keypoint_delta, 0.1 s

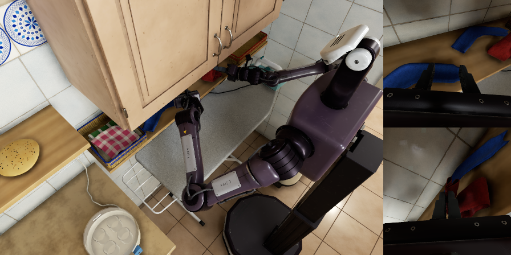R 113 939 1044, -85 19 49, 43 79 43, 3. L -59 911 849, -26 50 83, 96 0 29, 44. Base. Camera 2140, -1 81 58, 100 2 0

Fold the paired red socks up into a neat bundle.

R502499506503508504499504495 L500500500 B500500500
